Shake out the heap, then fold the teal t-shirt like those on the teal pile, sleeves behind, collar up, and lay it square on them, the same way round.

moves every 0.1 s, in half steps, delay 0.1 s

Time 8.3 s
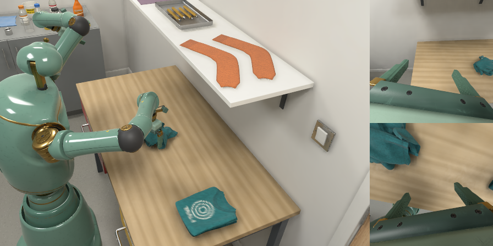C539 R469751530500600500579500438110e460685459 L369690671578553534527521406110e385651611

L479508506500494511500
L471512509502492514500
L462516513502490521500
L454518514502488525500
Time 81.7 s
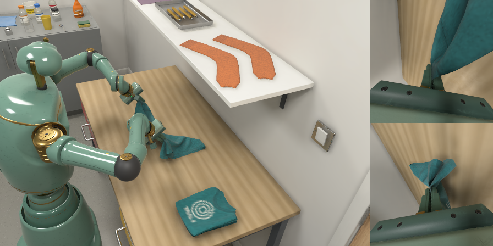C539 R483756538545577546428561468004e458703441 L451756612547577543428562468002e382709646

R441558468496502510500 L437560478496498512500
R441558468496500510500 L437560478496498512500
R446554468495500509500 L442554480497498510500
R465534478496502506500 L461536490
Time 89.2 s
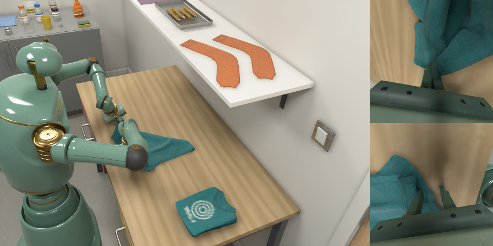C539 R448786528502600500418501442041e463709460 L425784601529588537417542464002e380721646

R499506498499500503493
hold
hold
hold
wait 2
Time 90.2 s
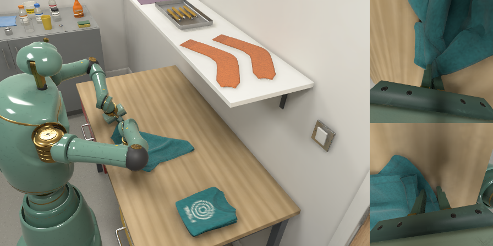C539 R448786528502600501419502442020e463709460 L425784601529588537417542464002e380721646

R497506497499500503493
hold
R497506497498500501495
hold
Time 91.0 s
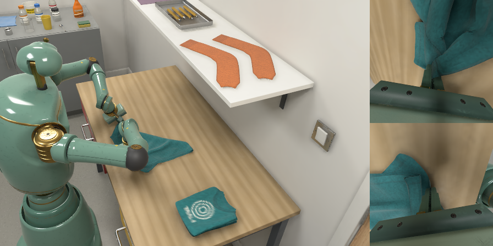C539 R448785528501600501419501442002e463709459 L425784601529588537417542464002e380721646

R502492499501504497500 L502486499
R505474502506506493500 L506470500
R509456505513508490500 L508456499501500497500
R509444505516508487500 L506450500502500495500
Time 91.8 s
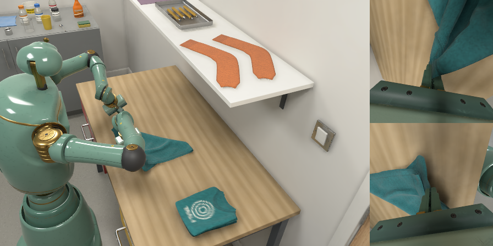C539 R451769529515598515415521451002e462702453 L428768601533586538419547464002e382711646

R500498500502500499500
hold
hold
hold
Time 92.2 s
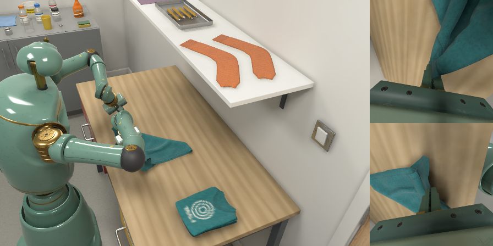C539 R451768529516597516415522452002e461701451 L428768601533586538419547464002e382709646

hold
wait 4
R510474503505502496500 L507476501
R524448505508502493500 L513452505502500499500
R533426506511504489500 L518432508
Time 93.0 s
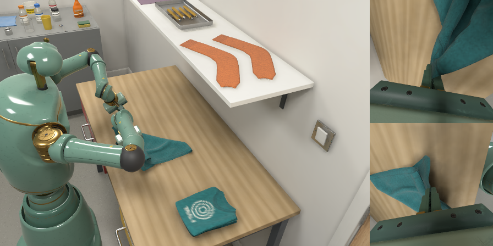C539 R452765530517597518415524453002e461701451 L429765602533586538419547464002e382708646

R538416508514504486500 L522424511502498499500
R543404511515504483500 L527412513504498498500
R549392510517506482500e482452473 L531402511
R554376510520506481500 L533390512504498498500
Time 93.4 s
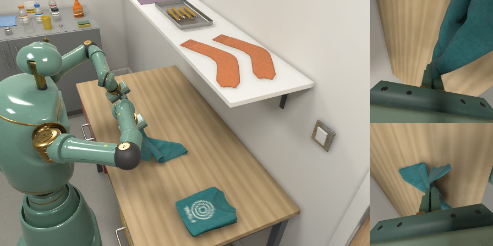C539 R461747532527593526417537458002e459694446 L434748604533585540420548465002e382697646

R555364512520506479500 L534378514504498498500
R538358508514504481500e490474491 L523366510505500496500e489426483
R517356504509502485500e477440496 L509356505505500491500e478422483
R503364501504502490500 L501360502506500489500e475424480
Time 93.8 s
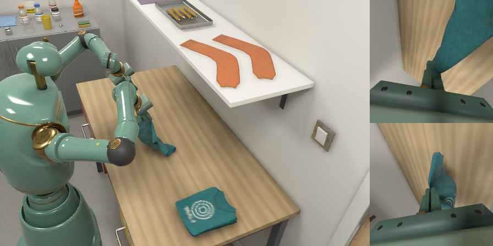C539 R470718533539585536421551466002e455685442 L440722606535583543421551465002e380682643

R498366501504500490500 L498366501504500490500e475428476
R500380500503500492500 L500380500503500492500e479440476
R502392499503500492500 L502392499504500494500
R501402502503500492500 L503402501504500494500
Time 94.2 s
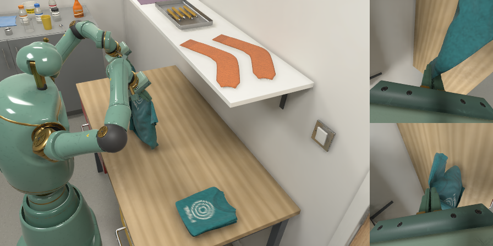C539 R470692533545581538425557467002e449671443 L441695606540580545425556467002e375667638

R500412500503500492500 L500412500503500492500
R500422500 L500422500503500492500
R502422499504500494500 L501420502503500492500
R503374503507500484500 L503372501507500484500e489458463
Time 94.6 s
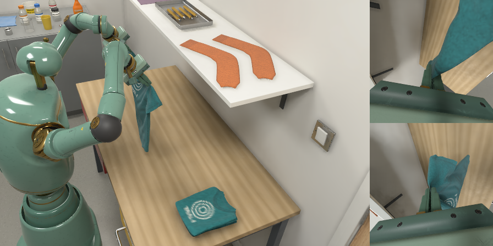C539 R470674533548579540427560468002e445663445 L441678607543577546427560468002e372658633

R503330501510502477500 L503328501512500476500e490448448
R496372500510502481500 L497372499510500481500
R495468498503500492500 L496466500503500492500
R497612497495500509500 L495612498497500510500
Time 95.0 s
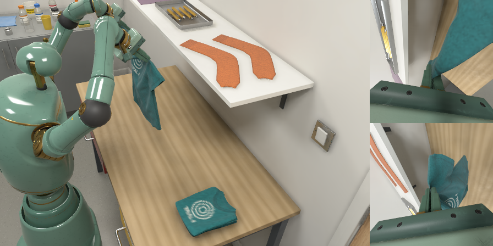C539 R469648533556570544435570472002e437652450 L440651607552569550435570471002e370649625

R489708494491500521500 L489710494491498521500e510566567
R486670493492500518500 L484672493492500518500
R490548496497500508500 L490550496495500509500
R503386501504500490500 L503388501503500490500
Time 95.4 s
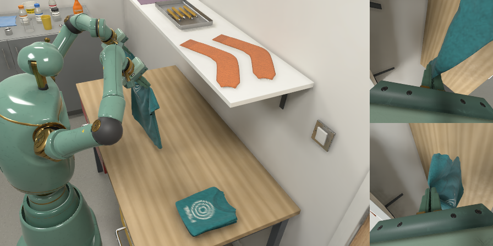C539 R469679533549577540428562469002e445664443 L440682606545576548428562469002e371659634

R514290507511500478500 L516292507509500479500e493434436
R510334504508500482500 L510334504508500482500e498452447
R503452501503500492500 L503452501503500492500
R497608499495500509500 L496608500499500509500
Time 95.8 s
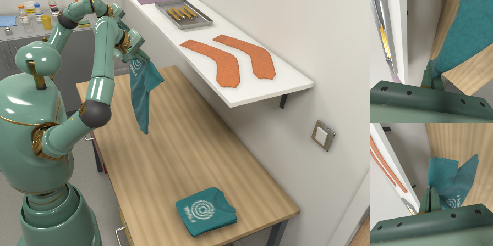C539 R470649533556570543435570472002e438652450 L441652606552570550435570470002e370649625

R487706495491500521500 L487708495493500520500e509566565
R486672493 L484674493492500516500e515562552
R489574494 L490576496494500507500e507530523
R490516496500500500500 L492516497500500500500
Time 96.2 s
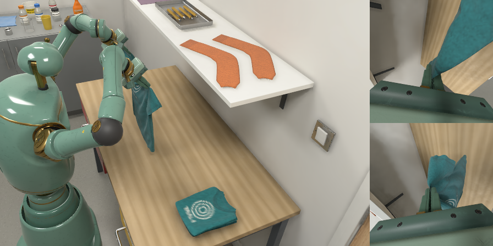C539 R469679533550576541429563469002e445664443 L440683606545575548429563468002e371659635

R493508499501500497500 L495508498503500497500
L500508500501500497500
hold
R500498500
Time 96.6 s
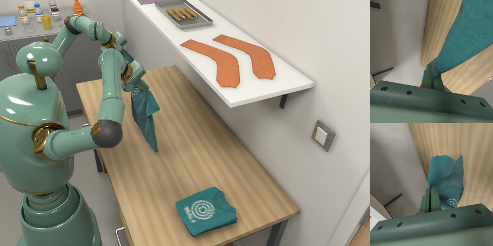C539 R468681532551576541429564470002e446666442 L439685606546574548430564469002e371660636

R497498499499500498500 L497498499
hold
hold
hold
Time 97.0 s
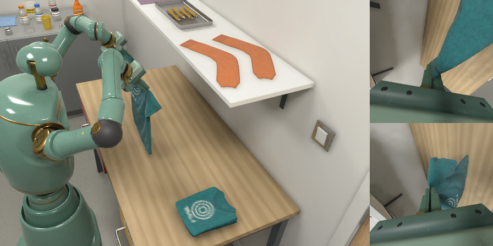C539 R468681532551576541430564469002e446666442 L439684606546575548430564469002e371661636

hold
hold
hold
hold
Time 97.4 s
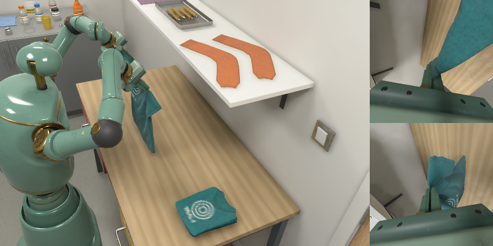C539 R468681532551576541430564469002e446666442 L439684606546575548430564469002e371661636

hold
hold
hold
hold
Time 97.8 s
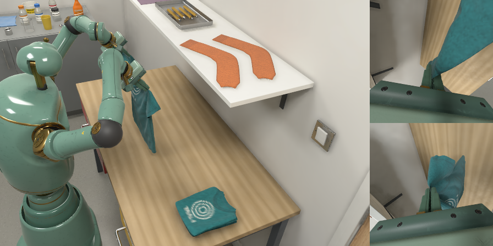C539 R468681532551576541430564469002e446666442 L439684606546575548430564469002e371661636

hold
hold
hold
hold
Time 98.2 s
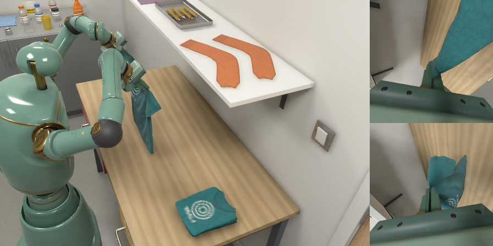C539 R468681532551576541430564469002e446666442 L439684606546575548430564469002e371661636

hold
hold
hold
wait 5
R516498507502500495500 L514500507502500495500
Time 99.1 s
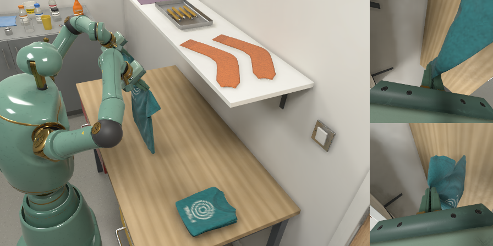C539 R468681532551576541430564469002e446666442 L439684606546575548430564469002e371661636

R531498513506500489500 L529500514504500490500
R542500519507500486500 L541502522507500484500
R548500522508500484500 L547500524508500482500
R555498523510500481500 L552500526509500479500
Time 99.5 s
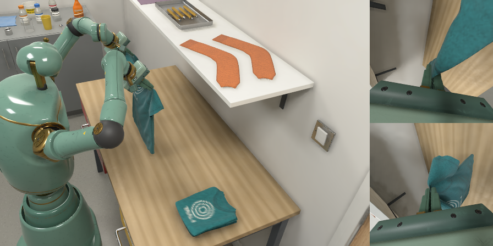C539 R474681535555571543434569471002e447667443 L444685608551570550434569470002e374664637

R560498525511500478500 L557498529511500478500
R568500529512500476500 L565500532512500476500
R573498531511500474500 L571500536511500474500e536562509
R579498535512500471500 L576500538512500471500
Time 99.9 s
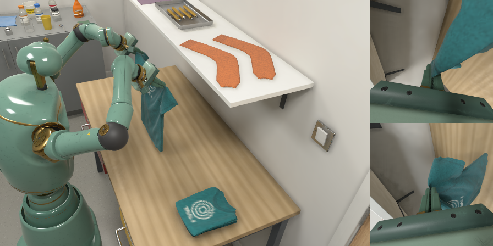C539 R486681540565560547444580476002e450671445 L456685614560559554444579475002e379672638

R584498537514500471500 L579500541514500471500
R588500540512500478500 L586502543512500476500
R590502541507498486500 L591504543508502484500
R588502540504500490500 L588504540506502489500
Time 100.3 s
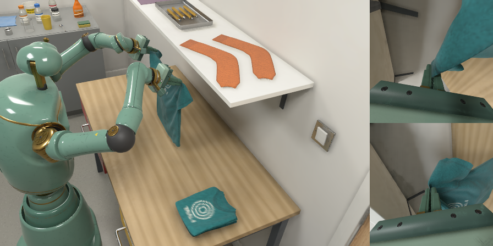C539 R504681548574543551459590483002e455677450 L473685622569543558460590481002e387685639

R582502538504500490500 L582504536504502490500
R574502533505500491500 L574502533503502490500
R568502529505500491500 L569502530503500492500
R561502527503500492500 L561502527503500492500
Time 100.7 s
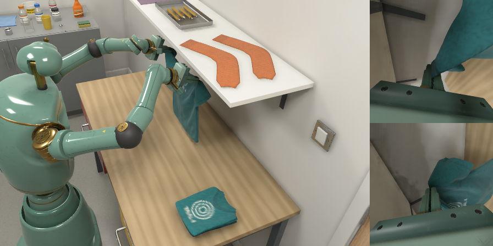C539 R522683555577538552465592485002e459682459 L491687630571537559465592484002e394690634

R555500525503500492500 L555502523503502492500
R548498522 L547500520504502494500
R535502516503500497500 L536502515
R510510504502500499500 L512510504
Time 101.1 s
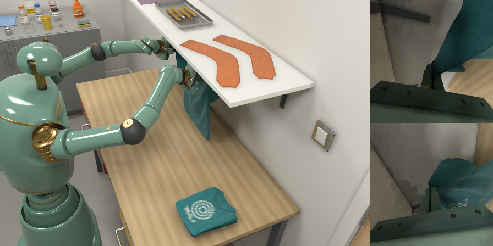C539 R534684561578534553469594486002e461685468 L503688636573533560469594486002e399691628

R484520493499500503500 L486522493498500501500e489506515
R465530484498500505500e499496470 L466530486496500506500
R458538481497500508500e498500462 L458538482495500509500
R450548477496500510500 L452546478496500510500
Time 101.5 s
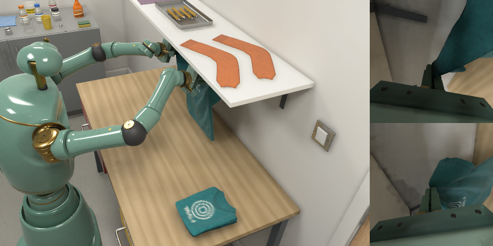C539 R533688560578535553468594486002e461686466 L502692635572535560467593485002e398692630

R446558474495500513500 L450556477495500513500
R442560474493500514500 L445560475493500514500
R437564472492500516500 L439564473493500516500
R437566472492500518500 L439564473492498518500
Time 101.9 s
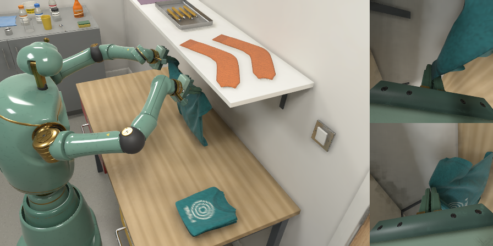C539 R522699555575542551460590483002e460688458 L492703631570542558460590482002e393697636

R439568471492500518500 L442566474492498518500
R439570471492500518500 L442566474492500518500
R437568472492500516500 L439566473492500518500
R437566472490500517500 L437564474492498518500
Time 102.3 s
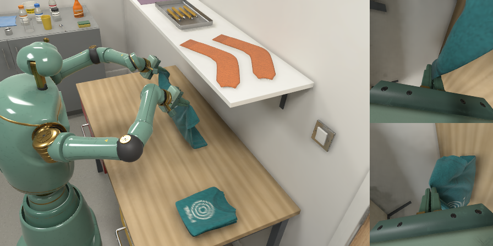C539 R510713550569553549450584479002e460690451 L480717625564553556450584478002e390702640

R437566472490500519500 L439566473492498518500e486508512
R437568472492500518500 L439566473490500519500e484506513
R437568472492500518500 L441566472490500519500
R437566472492500518500 L439566473492500518500
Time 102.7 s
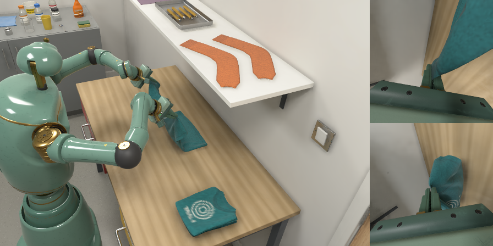C539 R497727544562564546441576475002e459693446 L467730620557563553441576474002e386704643

R436566470492500518500 L439566473492500518500
R437564472492500516500 L439566471492500518500
R437564472490500517500e498510490 L439564473492498518500
R437564472492500518500 L439564473492498518500
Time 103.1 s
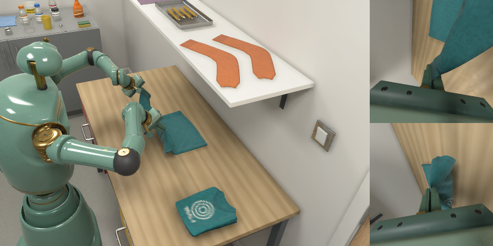C539 R484741538554573542432567471002e458697442 L455744614550572549432567470002e384707645

R437564472492500518500 L439564473490500519500
R437566472492500516500 L439564471492500518500
R437564472492500516500 L439564473492500518500
R436564470492500516500 L439564473492500518500
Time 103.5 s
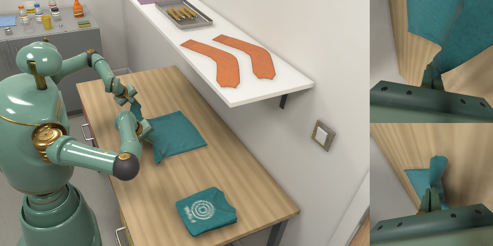C539 R471755533545581538425557468002e457701441 L442758609540580545425557467002e383710646

R437562472492500518500 L441562472492500516500
R439560473493498520500 L444556473490500519500
R445556475495498524500 L447548476491500521500
R450550477496498523500 L452542478491500521500
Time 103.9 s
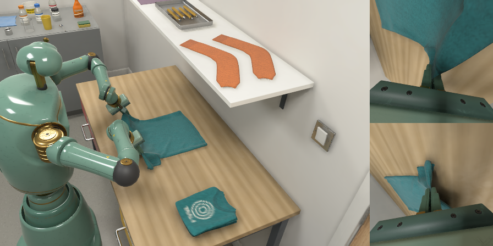C539 R458768527534588534418545465002e457707439 L430771604530586541418545464002e382715646

R454544478498498520500 L455538479490500519500
R458538481497498519500e494516490 L460532482492500516500
R461534484498498516500e494512491 L465528484493500516500
R469528487499498513500 L471524488495500513500
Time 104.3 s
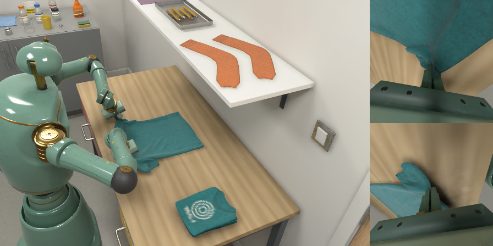C539 R448778523520593532413532463002e455712436 L421779600518592535413532462002e382718645

R473524487498498512500 L477520490496500510500
R484514493 L484512493
R495504498499500503500
L499498498498500501500
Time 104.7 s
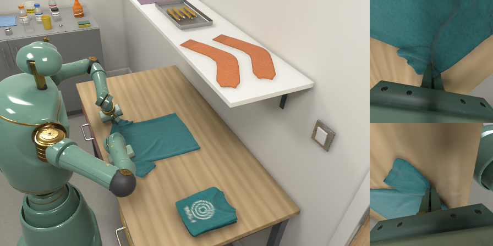C539 R443783521513594532411525461002e455715435 L416783598511594533411524461002e381720645

R500498500
hold
hold
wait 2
R499500498500500500514 L498500501500500500515
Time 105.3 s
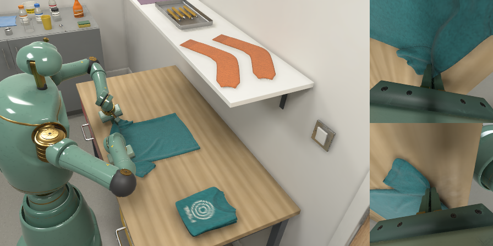C539 R443783521512594531411525461002e455715435 L416783597511594532411524461002e381720645

R499500498500500500512 L498500501500500500511
hold
R498498501
hold
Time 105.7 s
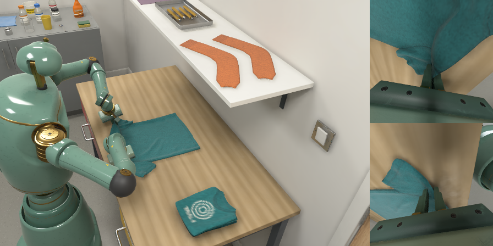C539 R443783520512594531411525461014e454715435 L416783597511594532411524461002e381720645

hold
hold
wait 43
R500500500500500500514 L500500500500500500515
hold
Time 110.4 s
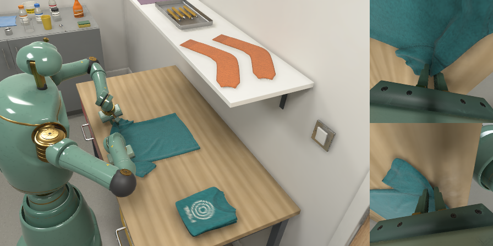C539 R443783521512594531411525461014e455715435 L416783597511594532411524461013e381720645

hold
L499498498
hold
hold
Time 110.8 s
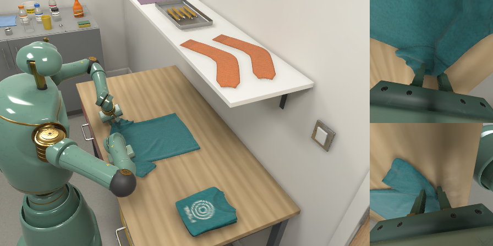C539 R443783521512594531411524461028e455715435 L416783597511594532411524461028e381720645

R499496498498500501504 L498496501500500500503
R497484499497500503500 L497486499
R497472499495500504504 L498472496500500500504e504484500
R497462497493500505500 L498462496e506476500
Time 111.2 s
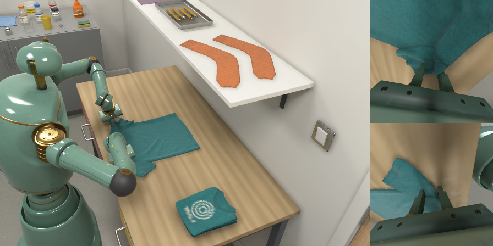C539 R443782520511595530411523461032e455714435 L416782597511594532411524461031e381719645

R498454496489500505504 L497454497502500499505e507466501
R498446496488502507500 L496446495
R496442502487496505500 L501442497499494498500
R492448518488472498500 L522448511494470491500
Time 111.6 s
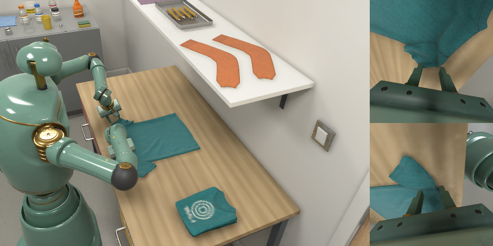C539 R442773520508597524410517461041e456708437 L415773597511594533411524461040e383712645

R489456537490446491505 L541458526489448483505
R487460547491434489500 L549464536485438478500
R486462545492434486503 L549464536485440478503
R487462542493438488500 L548462534487442479500
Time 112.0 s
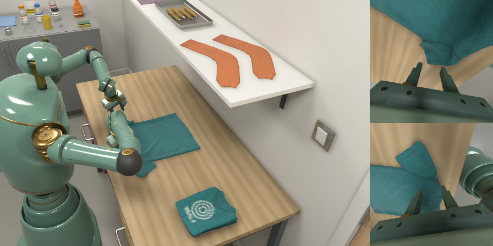C539 R440763526505598519427516433046e460699447 L422764601511595529430529435045e381705647

R488464539493442488500 L545466531488444481500e488488507
R489464541494442490500 L544468529488444481500
R488466539494444490505 L543468530488446481505
R489468537495446489500 L542468528490450480500
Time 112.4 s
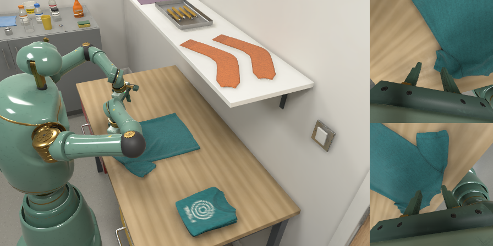C539 R438755535506599515464517408049e461691460 L432757607513596525467528410048e378701648

R488468535495448489503 L541470526491452482503
R490470534494452491500 L538472525489454483500
R492470533494454491503 L537472526489456483500
R491472532494456491500 L534474525491458484500
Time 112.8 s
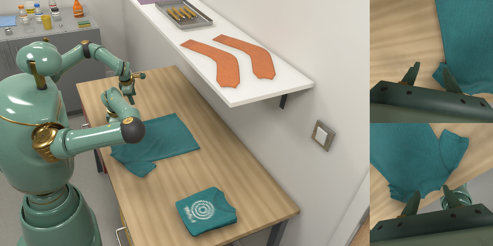C539 R435749543508599514502514401057e460684469 L441751613516596523504523403056e378698648

R491474530494456491500 L532474521492460486505
R492476527496458491500 L532476519492462486500
R492476527497462493505 L530478520492464486503
R493476526497466493500 L527478519493466488500
